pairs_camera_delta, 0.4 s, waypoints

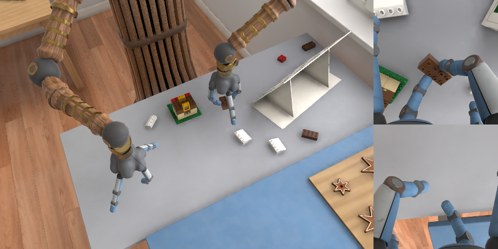R -188 196 1212, 10 59 80, 88 32 -34, 41, tips 0 -31 179, 144 0 159, 0 30 178, -146 0 158. L 170 -106 1459, 9 59 80, 97 -25 7, 25, tips 0 22 178, 126 0 172, 0 -23 178, -128 0 171. Base. Camera 1197, -9 -58 -81

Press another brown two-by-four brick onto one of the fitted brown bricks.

R: position x=+0 y=+0 z=+0 index index_x=+2 index_y=+0 index_z=-2 middle middle_x=+0 middle_y=+0 middle_z=+0 ring ring_x=+0 ring_y=+0 ring_z=+0 | L: position x=-101 y=-25 z=-22 rotation rx=+0.0 ry=-3.3 rz=-4.8 grip=-15 thumb thumb_x=+0 thumb_y=-17 thumb_z=-10 index index_x=-7 index_y=+0 index_z=+3 middle middle_x=+0 middle_y=+25 middle_z=-15 ring ring_x=+11 ring_y=+0 ring_z=+6 | base forward=+0 left=+0 turn_left=+0.0
